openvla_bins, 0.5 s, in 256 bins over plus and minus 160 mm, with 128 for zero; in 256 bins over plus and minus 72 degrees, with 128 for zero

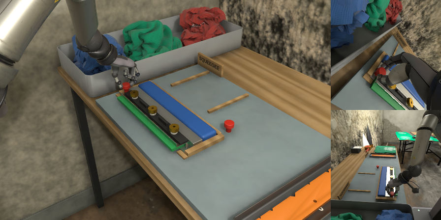R -124 -83 1041, 3 82 57, 84 -33 44, 19, tips 13 23 104, 20 54 105, 4 55 105, -8 36 47. Base. Camera 582, -3 -82 -57

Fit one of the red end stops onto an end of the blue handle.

128 135 133 128 128 128 5 132 153 109 126 114 121 128 115 120 128 128 129 128 128 128
